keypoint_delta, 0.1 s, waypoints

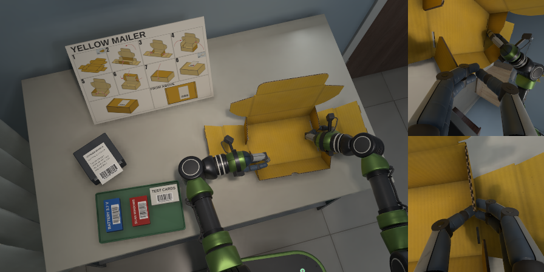R 393 1320 483, -8 83 55, 99 1 13, 0, tips 0 -7 144, 12 7 146, -12 4 144. L 198 1232 356, 79 58 21, 57 -81 13, 0, tips 0 8 146, 12 -3 146, -12 -6 147. Base. Camera 2144, 1 94 33, 100 -1 0

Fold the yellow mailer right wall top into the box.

R500504501499500497499500498t500519490i500482492m500487494 L497507513502499500502499500t500499500i500498501m500501500 B500500500
